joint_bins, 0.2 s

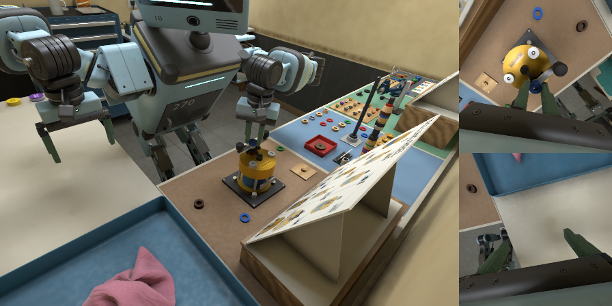R joints 69 129 -21 130 126 -83 20, 295 -439 211, 0 0 -100, 0 -100 0, 110. L joints 131 7 -78 91 -83 102 -152, 467 -36 163, -1 0 -100, -85 -53 1, 24. Torso joints 283. Base. Camera 862 -513 577, -57 55 -61, 66 75 6

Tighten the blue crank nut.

128 128 128 128 128 128 128 255 128 128 128 128 128 128 125 32 128 128 128 128
